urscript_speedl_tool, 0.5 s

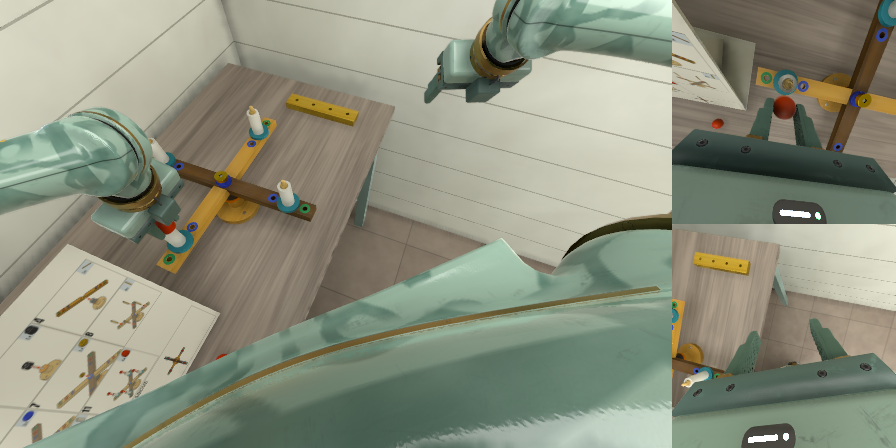R 204 322 427, -3 86 50, 100 1 5, 68. L -298 421 221, -24 97 10, 37 0 93, 28. Base. Camera 638, 0 89 47, 100 0 0

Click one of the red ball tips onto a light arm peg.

speedl(in_tool([0.000, 0.000, 0.000, 0.00, 0.00, 0.00]), a=5) # right
rq_move(96) # right
speedl(in_tool([0.051, 0.002, 0.026, 0.00, 0.00, 0.00]), a=5) # left
rq_move(255) # left
set_base([0.000, 0.000, 0.000])
